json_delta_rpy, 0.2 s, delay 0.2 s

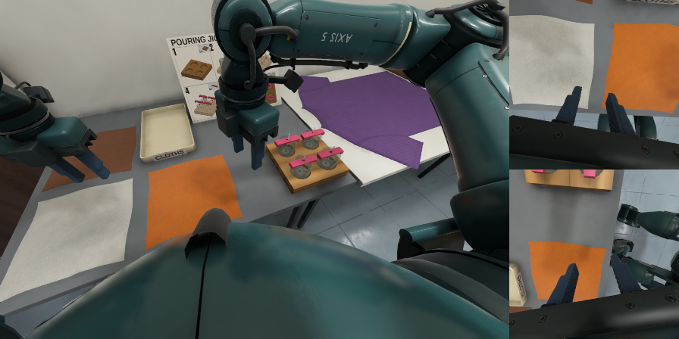R 344 -49 191, -1 0 -100, -89 -46 0, 51. L 381 280 162, 0 0 -100, 0 -100 0, 39. Base. Head -12 52. Camera 103 -15 447, 61 -12 -78, -20 -98 0

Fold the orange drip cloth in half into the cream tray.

{"base": {"forward": -22.3, "left": 30.5, "turn_left": -2.3}}
